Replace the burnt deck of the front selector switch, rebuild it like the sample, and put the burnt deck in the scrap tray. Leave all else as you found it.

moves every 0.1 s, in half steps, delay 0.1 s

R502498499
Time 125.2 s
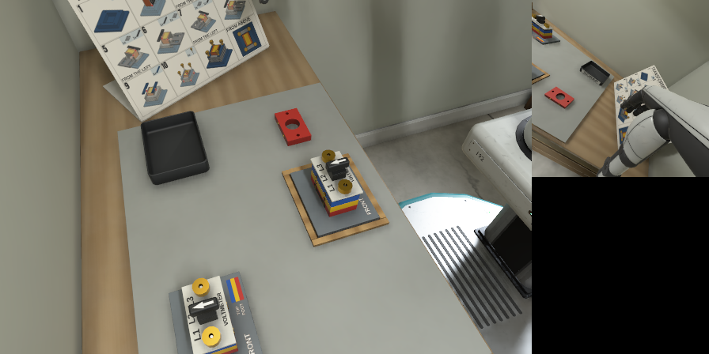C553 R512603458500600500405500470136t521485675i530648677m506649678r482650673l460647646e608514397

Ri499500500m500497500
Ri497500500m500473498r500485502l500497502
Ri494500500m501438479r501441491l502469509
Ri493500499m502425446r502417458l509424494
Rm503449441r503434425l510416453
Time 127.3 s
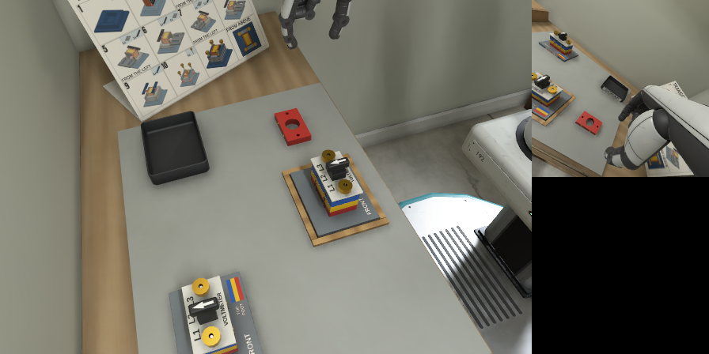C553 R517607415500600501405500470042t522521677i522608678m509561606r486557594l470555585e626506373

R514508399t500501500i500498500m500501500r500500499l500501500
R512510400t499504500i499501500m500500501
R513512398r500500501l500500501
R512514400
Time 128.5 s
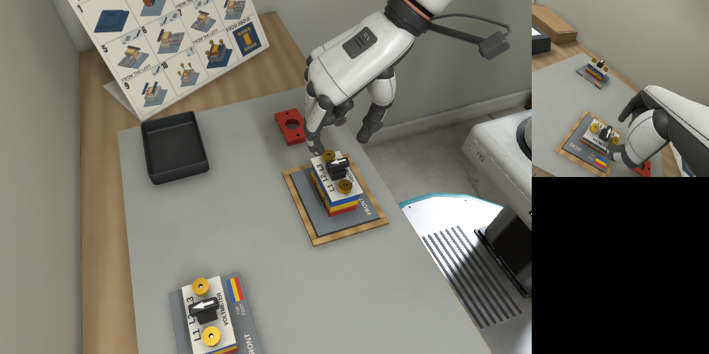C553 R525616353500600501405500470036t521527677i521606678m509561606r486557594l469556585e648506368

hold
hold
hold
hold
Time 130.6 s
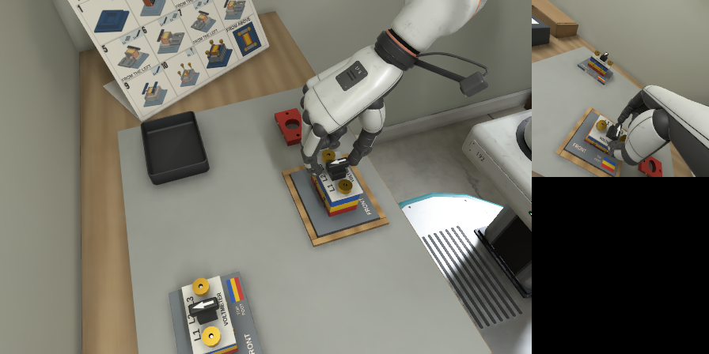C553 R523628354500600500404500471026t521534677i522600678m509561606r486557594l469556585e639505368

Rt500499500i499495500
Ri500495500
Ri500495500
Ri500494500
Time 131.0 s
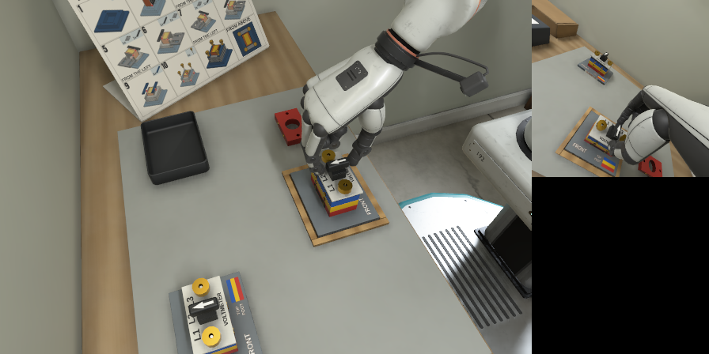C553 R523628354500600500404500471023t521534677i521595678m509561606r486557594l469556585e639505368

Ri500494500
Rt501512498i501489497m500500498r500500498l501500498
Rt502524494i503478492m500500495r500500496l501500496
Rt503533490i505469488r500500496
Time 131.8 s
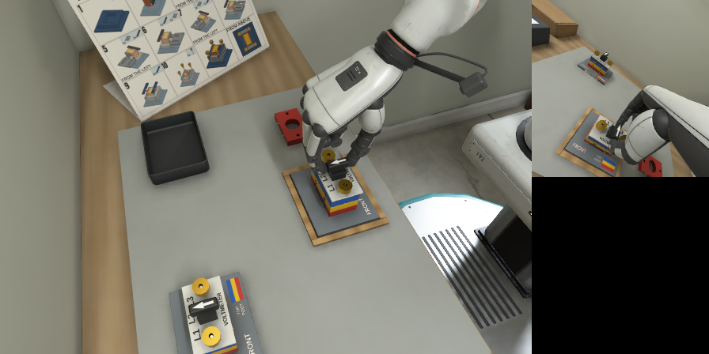C553 R523628354500600500404500471019t522537676i523591678m509562598r486557587l470557578e638505368

Rm500500496r500501496l500501497
R500496497
R500490497m500500496r499501497l500501497
R500486497
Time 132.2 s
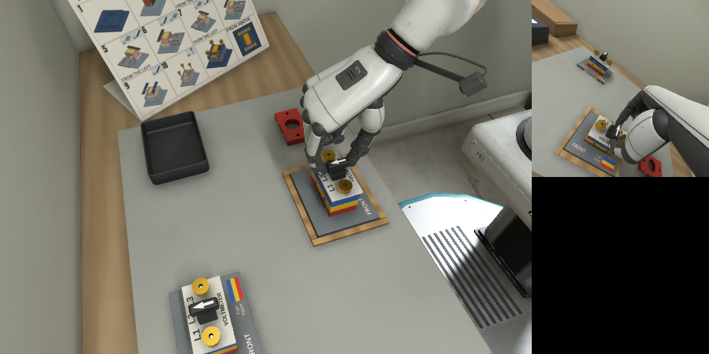C553 R523628354500600501404500471018t522537676i524591678m509562593r486558582l470558575e639505368

R500480497i503468488m500501497r499502498l500501498
R499478498
R500484500m500502499r500502499
R500492500
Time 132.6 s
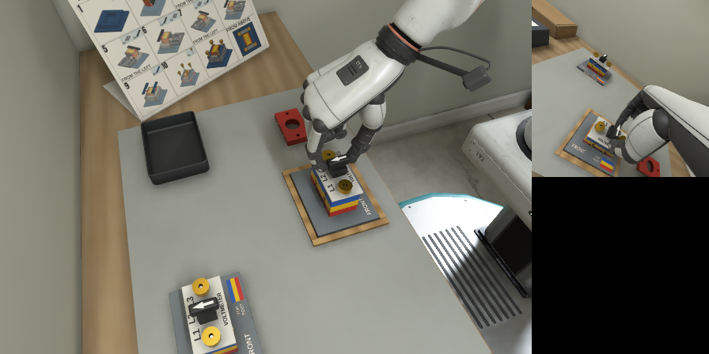C553 R523625354500600500404500471019t521537676i523592678m509563590r486560580l469559573e641506368

hold
hold
hold
R500484500t503527492i503472490r499501499
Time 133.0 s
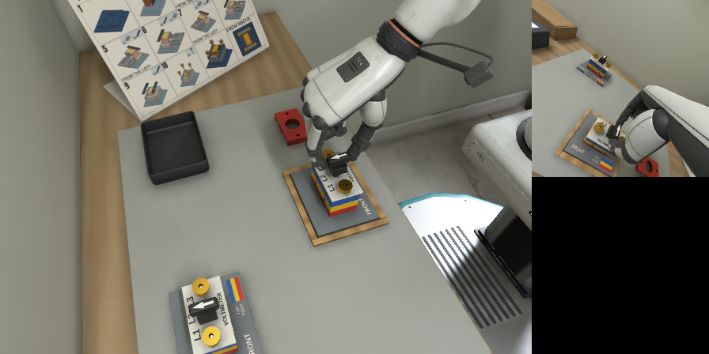C553 R523624353500600500404500471019t521537676i522592678m509564589r486560580l469559572e641506368

R496468495t503525493i503474491
R478462474t503523494i504476492
R458468451t503522494i504477493
R442480431t502521494i504478493
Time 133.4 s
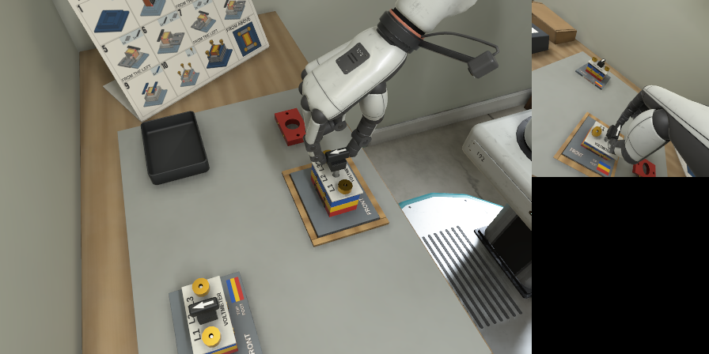C553 R520618350500600500404500471020t522537676i522592678m509564589r485561579l469559572e640506369

R434494420t501521495
R431506416t501520495i503479494
R437516420
R446540433
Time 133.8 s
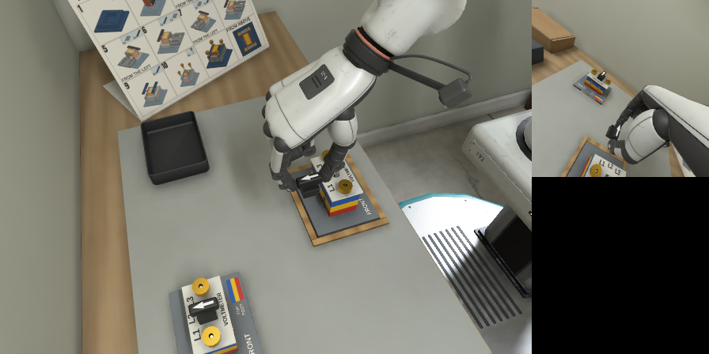C553 R506618333501600501404501471020t522536676i522592678m509564589r485561579l469559572e623506366

R460568450
R479590473497500502500t501520495
R496598491
R503584500
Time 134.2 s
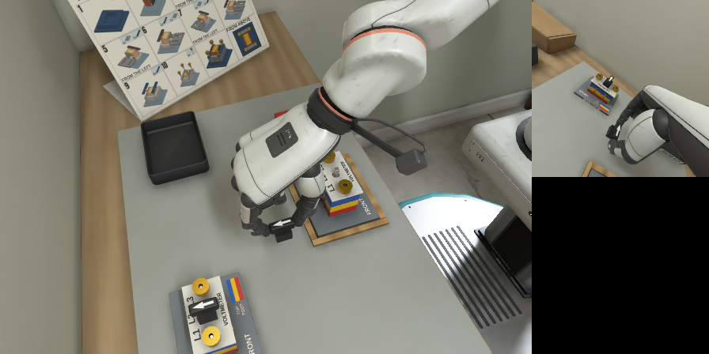C553 R498633323501600501404502470020t522537676i522592678m509564589r485561579l469559572e607509361

R504564502
R502540503
R504526505
R502510503
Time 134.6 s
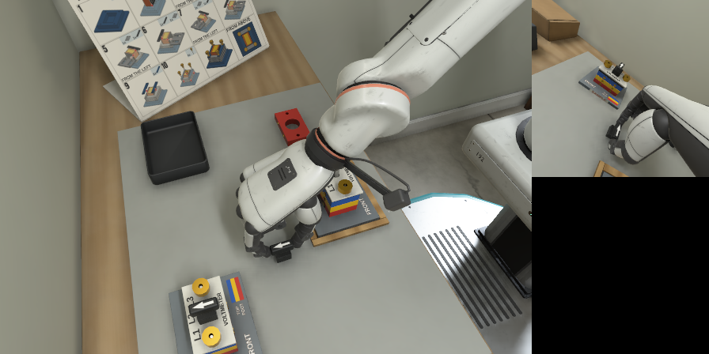C553 R498646323501600500404501471020t522537676i522592678m509564589r485561579l469559572e601512359

Rt502519495i502480494
hold
hold
R501498502
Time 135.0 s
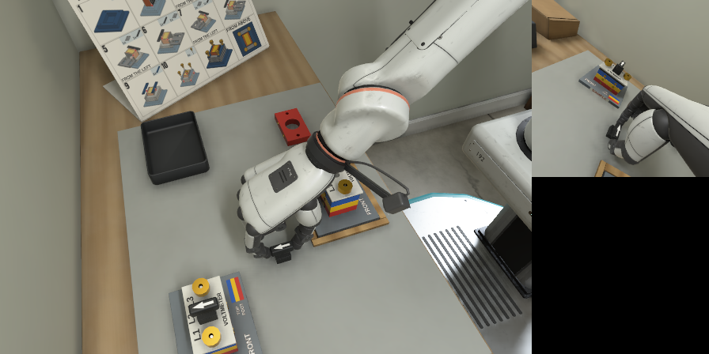C553 R498646323500600500404500471020t522536676i521591678m509564589r485561579l469559572e601512359

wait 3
Rt501512498i502488497
Rt500502500i500498500
Rt500499500i500501500
Rt500499500i500501500
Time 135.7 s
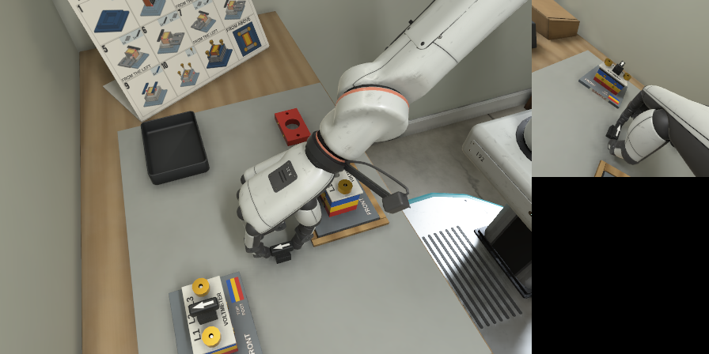C553 R498646323500600500404500471023t522534677i521593678m509564589r485561579l469559572e601512359

Rt500498500i500502500
Rt500498500i500502500r501500500l499500500
Rt500493500i500509500m500498504r501498503l500498503
Rt500495500m500497506r501499505l500499505
Rt500499500m500498510r501496507l501497508
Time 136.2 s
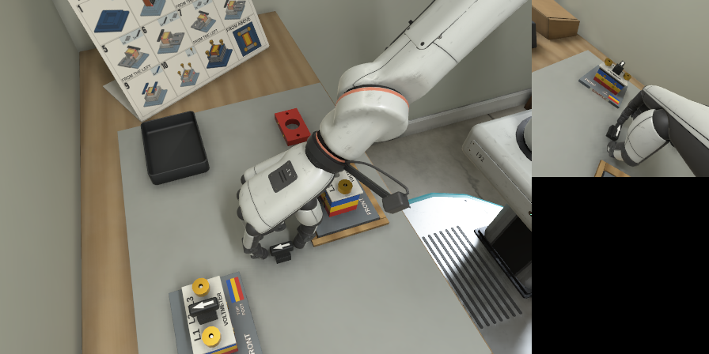C553 R498646324500600500404500471032t522529677i521602679m509562593r486559583l468558575e601512359

Rm500500509r499498508l501499505
R501494502m500501508r499499506l501501504
R501480502i500499500m500500503r499501505l501500502
R503460500m500500503r500500503l500500502
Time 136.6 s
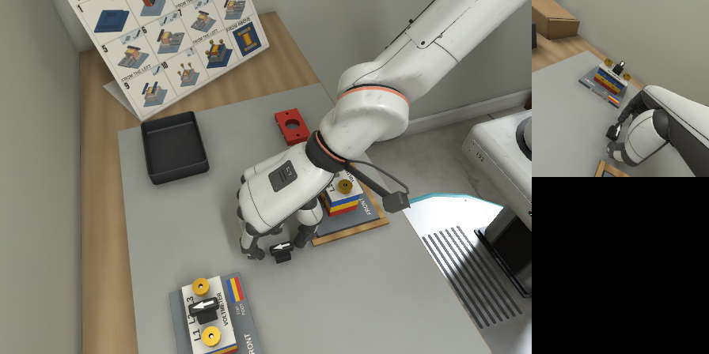C553 R498645324500600500404500471031t522530677i521603679m509562603r486557591l469557582e602511360

R504432502r500500503
R509416508l500499502
R521416521l501499501
R538430537l501499501
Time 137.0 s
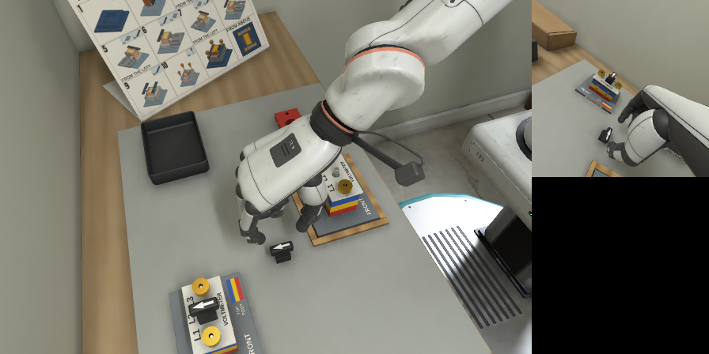C553 R500629325500600500404500471031t522530677i521603679m509561605r486557594l469556584e614507363

R554456552l501499501
R566480563
R572494568
R574500571
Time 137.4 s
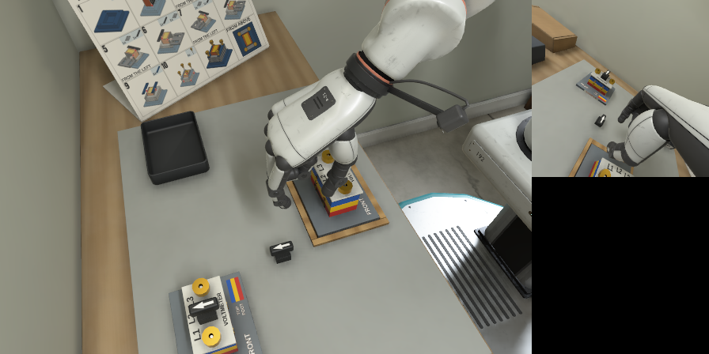C553 R513623338499600500404499471031t522530677i521603679m509561605r486557594l470555585e631505368

R573504570
R567510565
R552524551
R535534536
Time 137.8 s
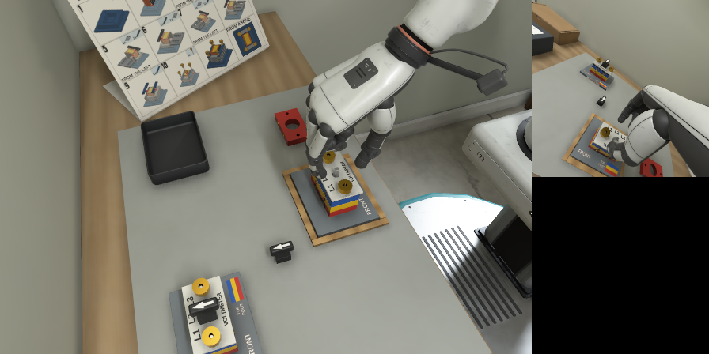C553 R527625351499600499404499471031t522530677i521603679m509561605r486557594l470555585e645506368

R517532519
R504522509
R500512503
hold
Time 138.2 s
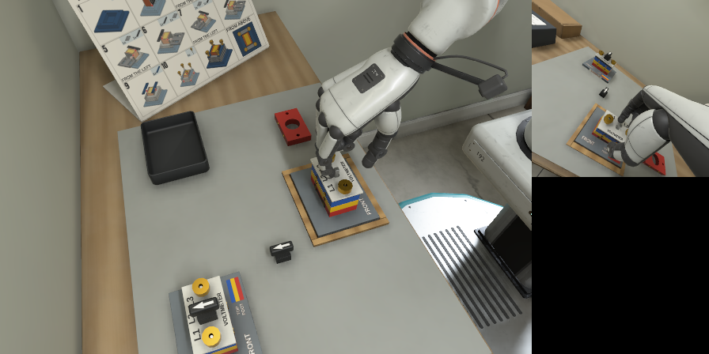C553 R529630353500600500404500471031t522530677i521603679m509561605r486557594l470555585e643506368

hold
Rt500506500i503497499m499496499r500496499l501499498
Rt500511500i503494500m499499495r500500496l500500496
Rt501511500i503495500m499499495r500500495l500500496
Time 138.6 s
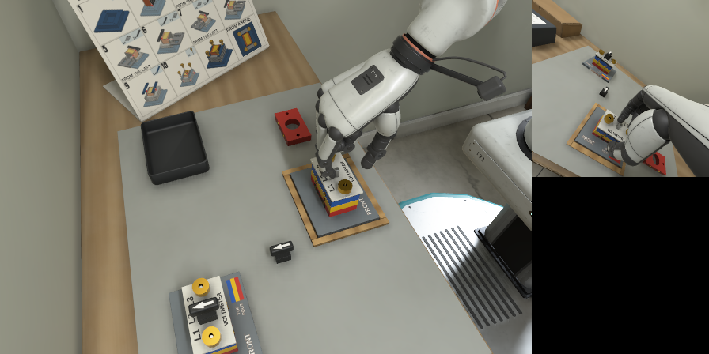C553 R529630353500600500404500471022t522536677i524600678m508559603r486555592l470555583e643506368

Ri503496501m499499495r500500495l500500497
Ri503495500m499500495r500499496l501499497
Ri502494500m500500495r500499497
Ri502493499m500500496r500499497l501499498
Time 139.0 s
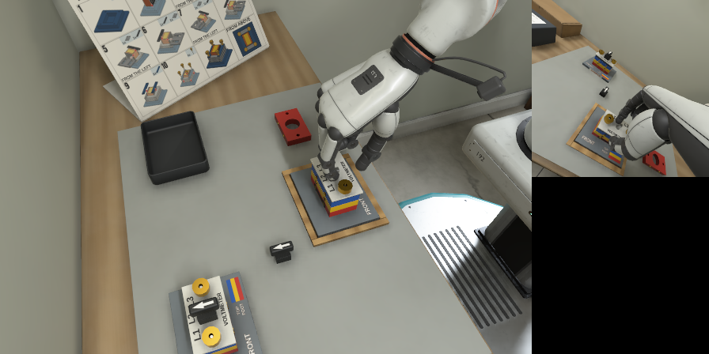C553 R529630353500600500404500471014t523542677i528596679m507559596r486555587l470554578e643506368

Ri502491498m500499497r500499497
R501500502i502491498m500498497r500499497
R501500502i501491498m500498497
Ri501495499m500499498
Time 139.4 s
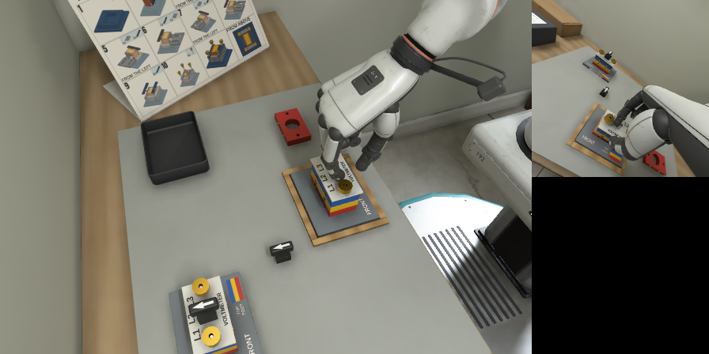C553 R529630353500600500404500471007t523543677i530586677m508557592r486553584l470554577e643506368

Ri501500500
R499500496i500505501
R492502476i499505501
R488502454i498508502
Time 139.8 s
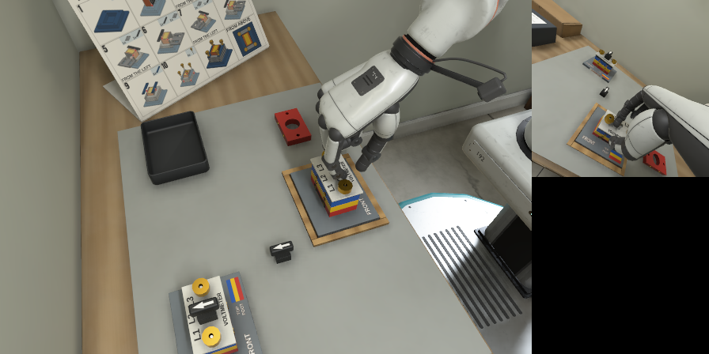C553 R529630353500600500404500471007t523543677i530584677m508557591r487553584l470554577e643506368

R510500444i499513503
R530500450i501509502
R495498454i502502500
R450498460i502500500
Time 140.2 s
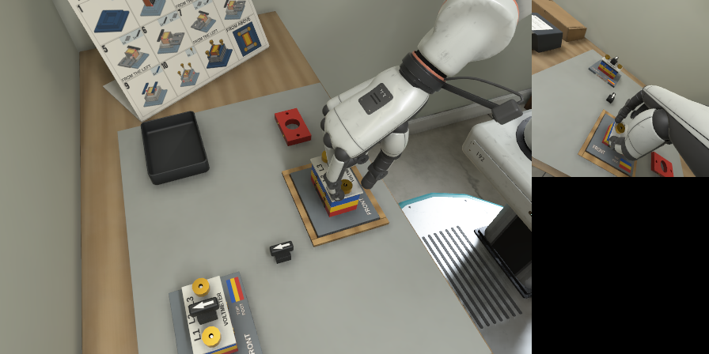C553 R529630341500600500404500471014t523543677i530598680m508557591r487553584l470554577e642506370

R458500497
R493500538
R489496551t497503500
R472496549t491504499
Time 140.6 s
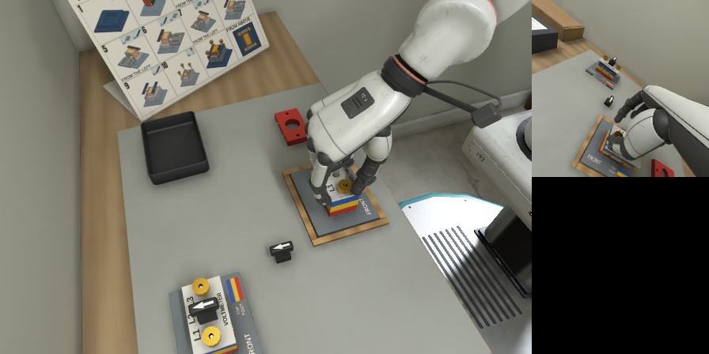C553 R524630345501600500404501471019t528537678i531598680m508557591r487553584l470554577e636505368

R502496546t491511498
R546498538t495516496
R541498501t501503499
R512500466t503496501
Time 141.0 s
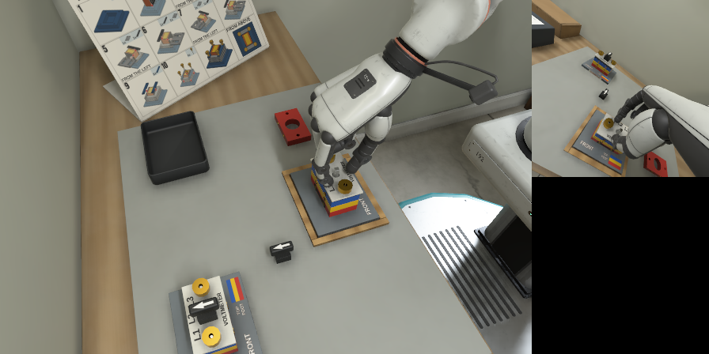C553 R528630351500600499404499471006t519550675i531598680m508557591r487553584l470554577e642506368

R510502454t503493502
R524500459
R493498458i501501500
R448498462
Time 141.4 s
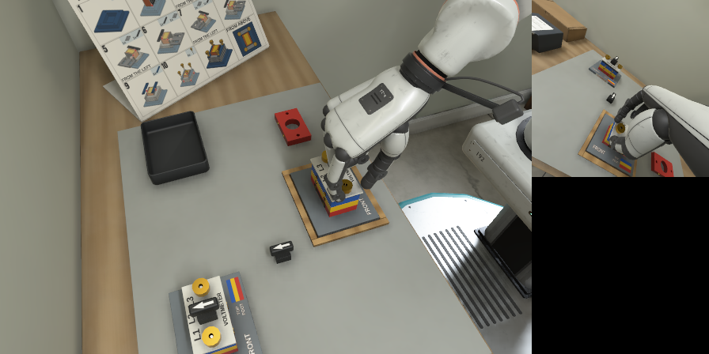C553 R529630341499600500404500471013t522543677i531598680m508557591r487553584l470554577e642506370

R458500497
R492502536
R487496552t497502499
R470496550t491503498
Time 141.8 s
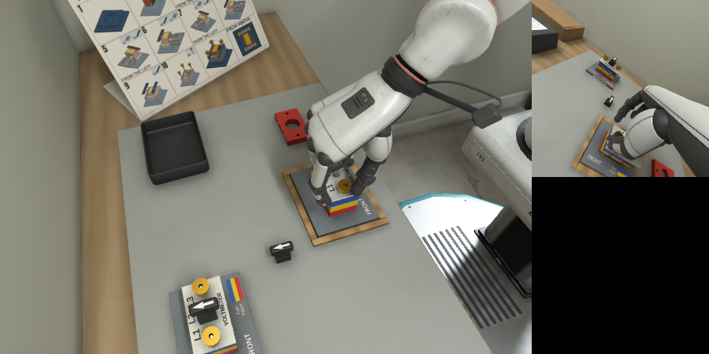C553 R524630345501600500404501471020t528537678i532599680m508557591r487553584l470554577e636505368

R504496548t491510497
R547498539t495515496
R542500503t501504499
R509500466t503497501
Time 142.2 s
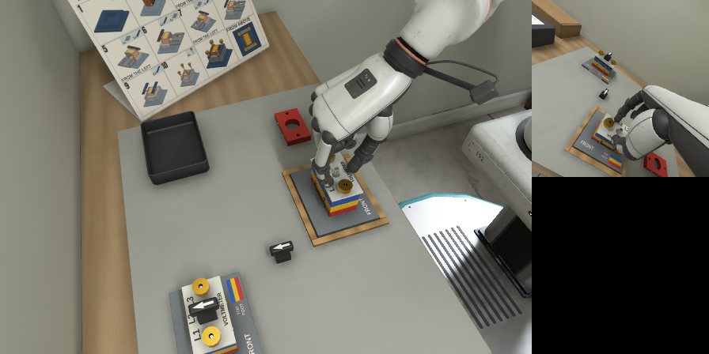C553 R528630351500600499404499471007t519549674i532599680m508557591r487553584l470554577e642506368

R509502453
R523500457t502496502
R493498458i501501500
R449498463
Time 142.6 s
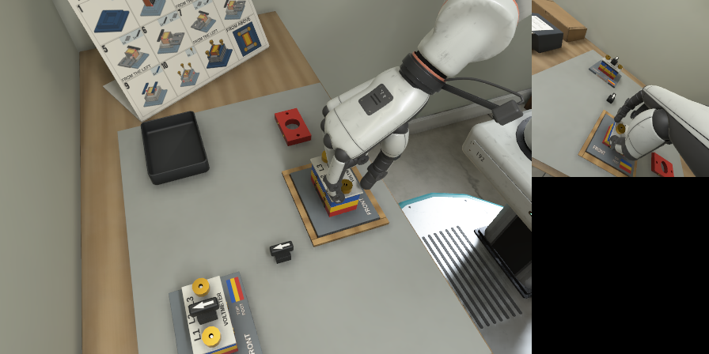C553 R529630341499600500404500471013t523543677i532599680m508557591r487553584l470554577e642506370

R459500499
R492500539
R488496554t496501499
R473496551t490502499
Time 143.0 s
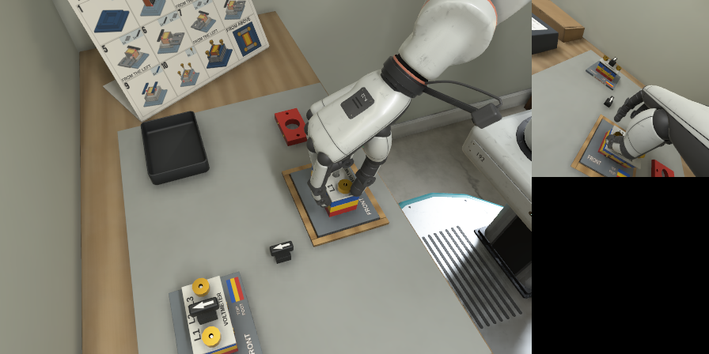C553 R524630345501600500404501471020t529537678i533600680m508557591r487553584l470554577e636505368

R502496546t490509497
R547498539t495515496
R544500502t501504499
R511500464t503498501
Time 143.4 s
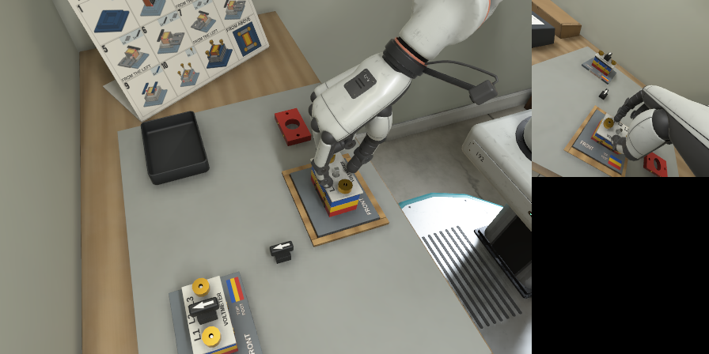C553 R528630352500600500404500471009t518549675i533600680m508557591r487553584l470554577e640506368

R510502454t504495502
R523500460t502496501
R493498460
R449498463
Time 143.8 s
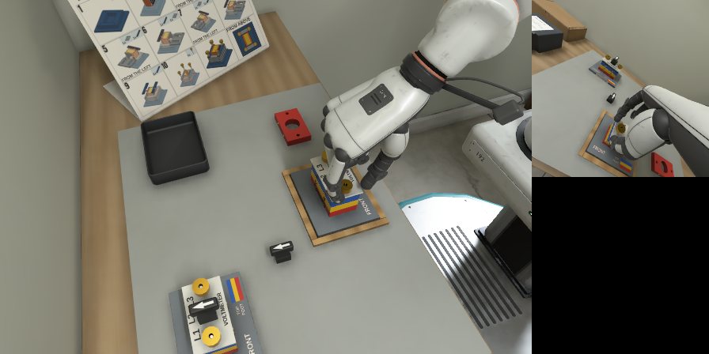C553 R529630341499600500404500471014t522543676i533600680m508557591r487553584l470554577e642506370

R458500497
R493500538
R488496554t496501500
R472496552t490502500
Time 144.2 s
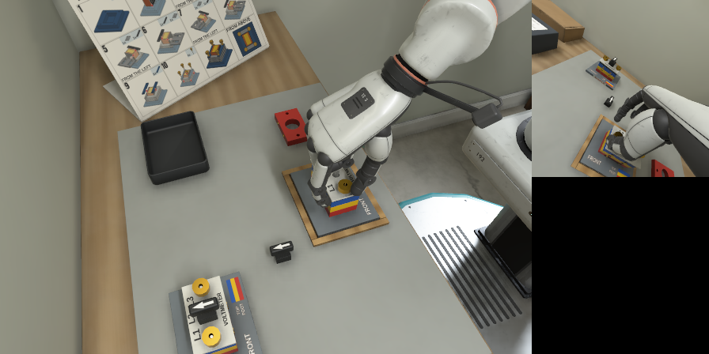C553 R525630343501600500404501471017t529540677i533600680m508557591r487553584l470554577e637505369

R502496546t490509499
R549498538t495514498
R544500502t501504499
R511502464t504498500
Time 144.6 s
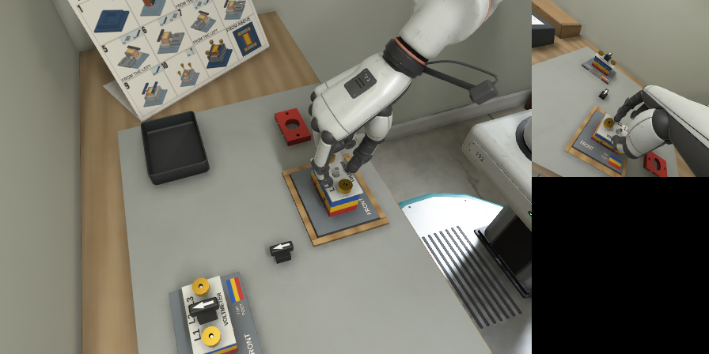C553 R528630351500600499404499471008t518549676i533600680m508557591r487553584l470554577e642506368

R509502453t504495501
R524498459t502496501
R493498460i501501500
R449498463
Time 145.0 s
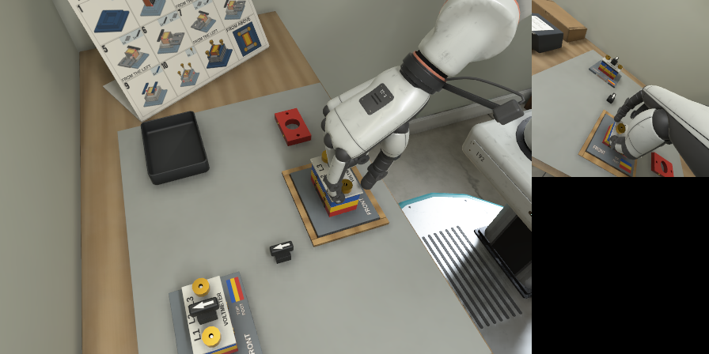C553 R529630341499600500404500471014t522543677i533600680m508557591r487553584l470554577e642506370

R458500497
R491500537
R487498552t497502499
R470498550t491503498
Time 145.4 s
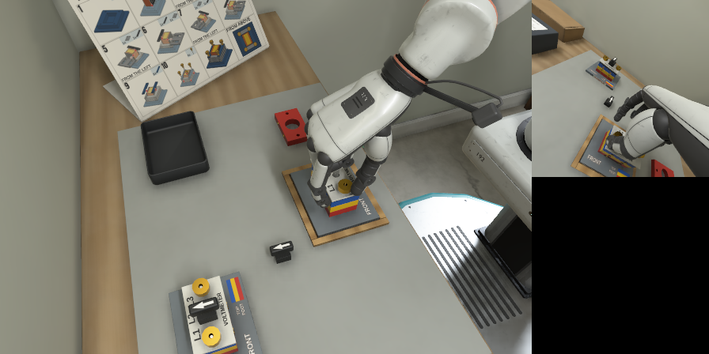C553 R524630345501600500404501471021t528537678i533600680m508557591r487553584l470554577e636505368

R504496548t491510496
R550496542t495516495
R552498526t500505499
Rt503497502
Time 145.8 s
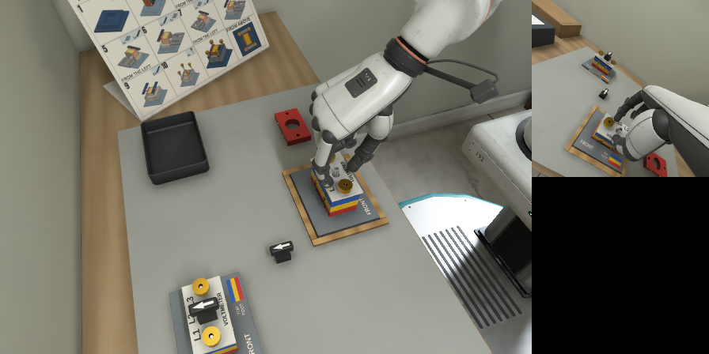C553 R529630353499600500404499471008t519550674i533600680m508557591r487553584l470554577e643506368

R501502504t504494503
Rt502495502
Ri497497499
Ri496491499
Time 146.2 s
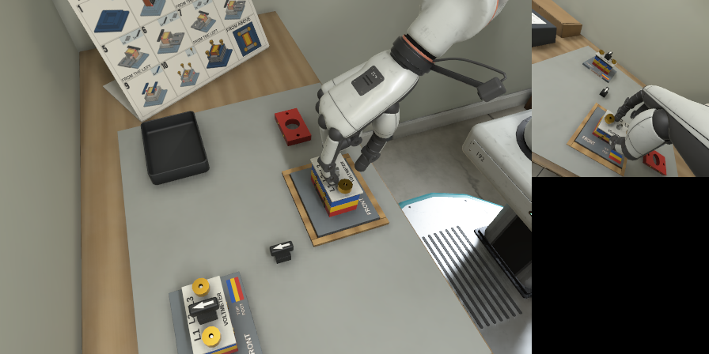C553 R529630353500600500404500471014t522544677i533600680m508557591r487553584l470554577e643506368

Ri497491499
Ri499493499
hold
hold
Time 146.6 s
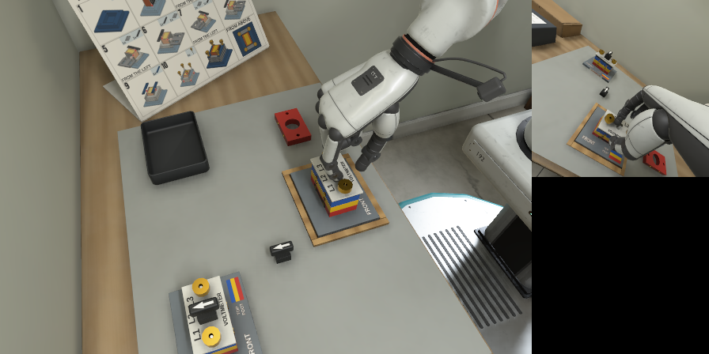C553 R529630353500600500404500471009t522543677i530590678m508557591r487553584l470554577e643506368

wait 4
R493500478
R489500456
R508500448
R529500453i502497500
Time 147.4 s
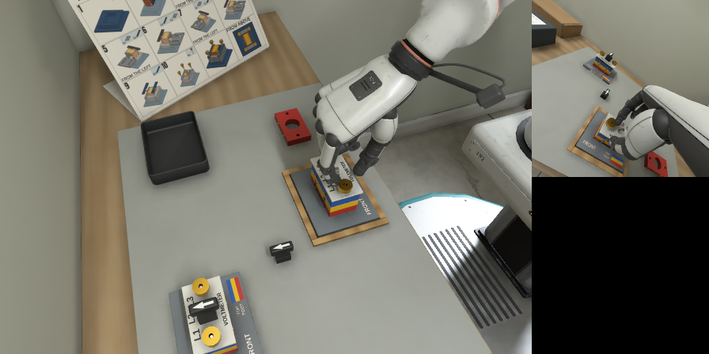C553 R528630348500600500404500471011t522543677i529593679m508557591r487553584l470554577e642506369

R496498455i502492499
R453500461i501487497
R459500496i499496499
R492500536i499502500
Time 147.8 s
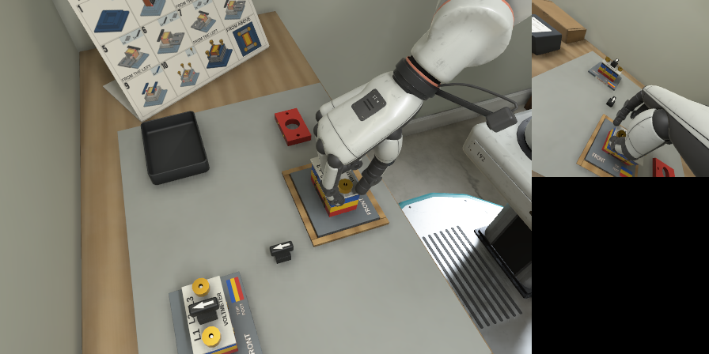C553 R524630339501600501404501471008t524541677i531584677m508557591r487553584l470554577e636505369

R488496550t496504499i499505501
R471496547t492507498
R504496545t493513497i500502501
R549498538t497516496i500501500
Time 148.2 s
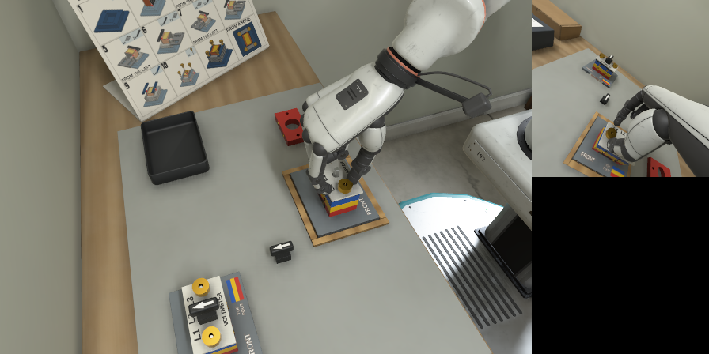C553 R521630349500600500404500471009t521543676i530589678m508557591r487553584l470554577e636505368

R544498502t499505499
R509500466t502496501
R511502452t503492502
R528502454t502493502i501496500
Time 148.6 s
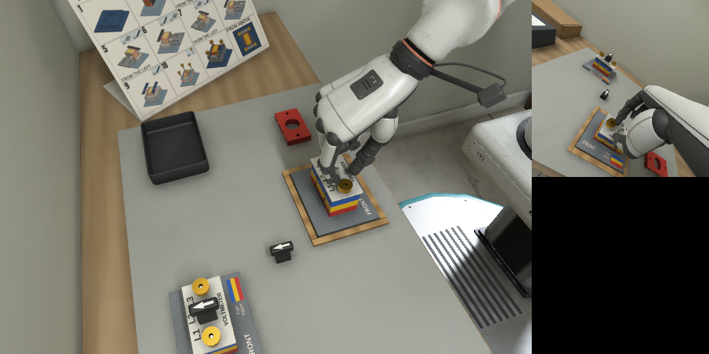C553 R528630348500600500404500471005t521548675i529593679m508557591r487553584l470554577e642506369

R496500455i501491498
R454500460i500487497
R459500496i500496499
R492498536i499503501
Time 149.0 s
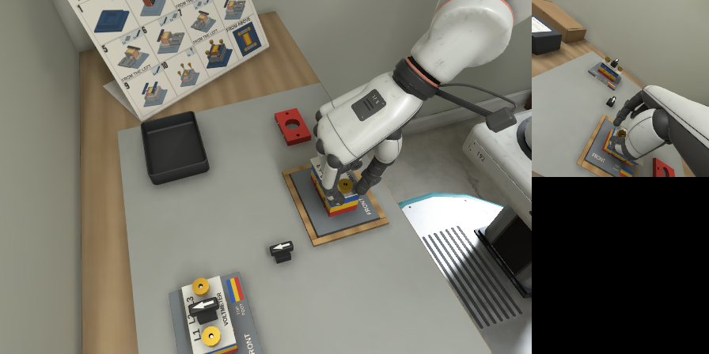C553 R524630339501600501404501471008t524541677i530584677m508557591r487553584l470554577e636505369

R486496551t496503499i499506501
R471498547t492506498
R504498545t493513496
R551498537t497515496
